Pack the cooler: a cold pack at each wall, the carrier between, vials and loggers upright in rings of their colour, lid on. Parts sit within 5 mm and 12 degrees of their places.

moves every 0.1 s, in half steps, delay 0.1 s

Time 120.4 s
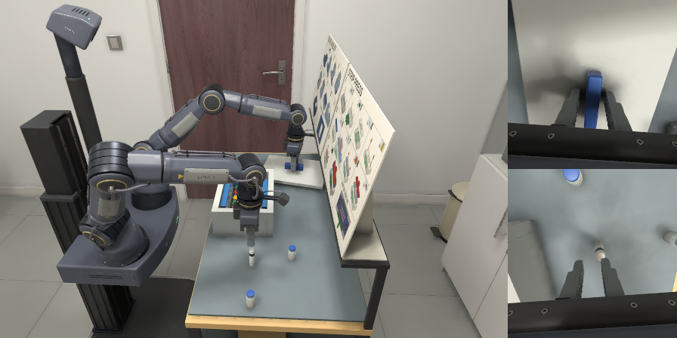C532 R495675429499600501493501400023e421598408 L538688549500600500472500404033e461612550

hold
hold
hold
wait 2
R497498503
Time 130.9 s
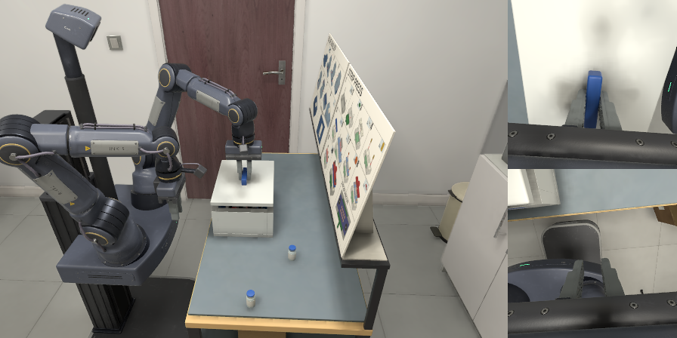C532 R442661445501600501492501400023e368588422 L490660489500600500400500507017e432590541

hold
hold
L498504501
L496514501500500502500
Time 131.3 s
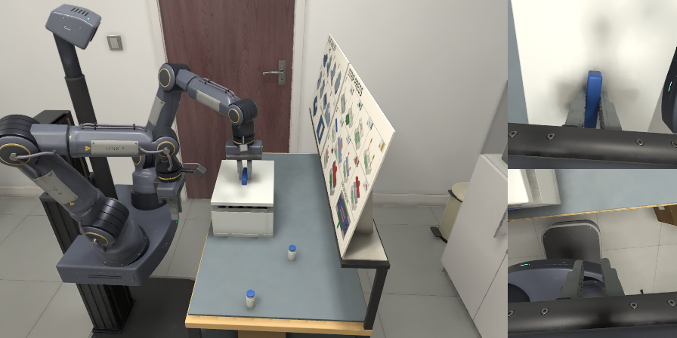C532 R442661445501600501492501400023e368588422 L490660489500600500400500507017e432590541

L496518501
L498514501
L498512501
L498512501
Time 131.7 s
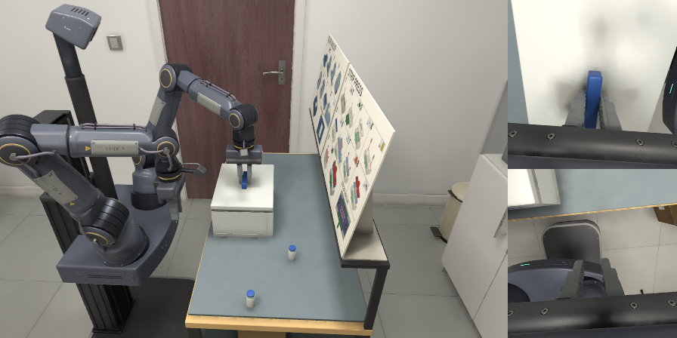C532 R442661445501600501492501400023e368588422 L490664489499600500400499507017e433590541

L498514501
L498514501
L498520501
L498524501
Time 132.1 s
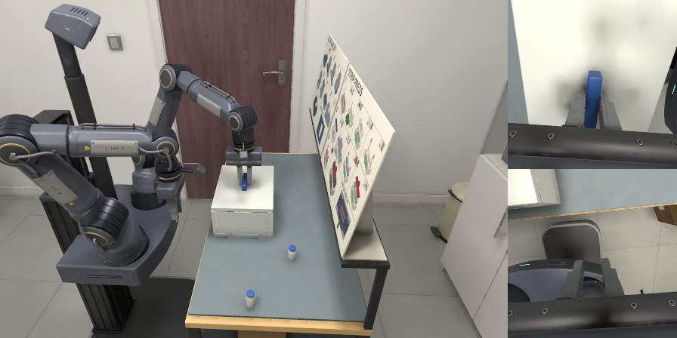C532 R442661445501600501492501400023e368587422 L490665489500600500400500507017e434590541

L498526501
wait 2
L498518501
L498510501
L498502501
L498496501
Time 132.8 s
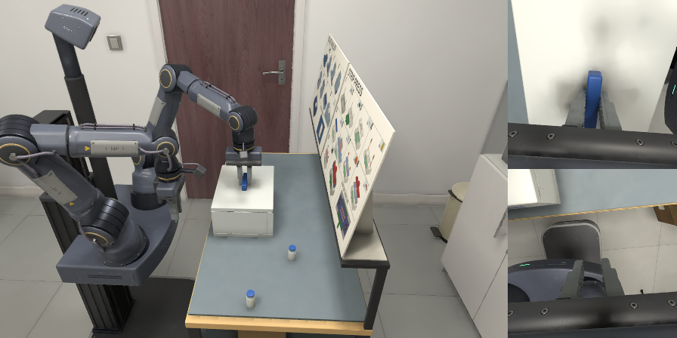C532 R442661445501600501492501400023e368588422 L490665489500600500400500507017e433590541

L498494501
hold
hold
L498496501500500502522
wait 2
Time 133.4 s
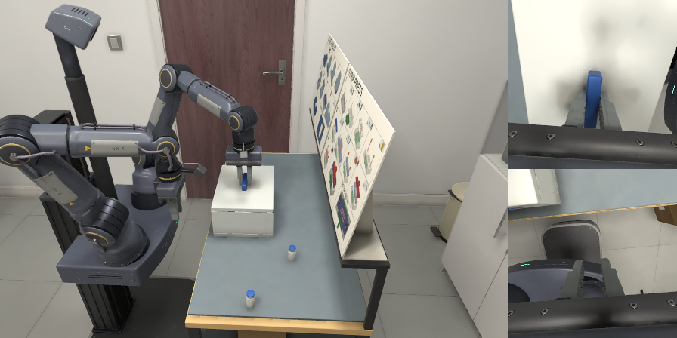C532 R442661445501600501492501400023e368588422 L490665489500600500400500507017e433590541

hold
hold
hold
hold
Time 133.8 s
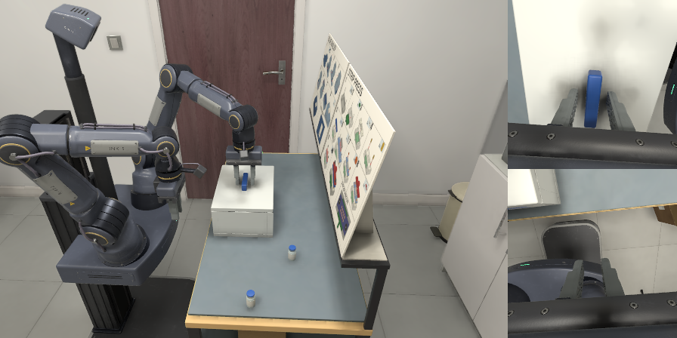C532 R442661445501600501492501400023e368588422 L490665489499600500400499507039e434590541

L498500501
L497490503
L497472503
L489452510
L478436521
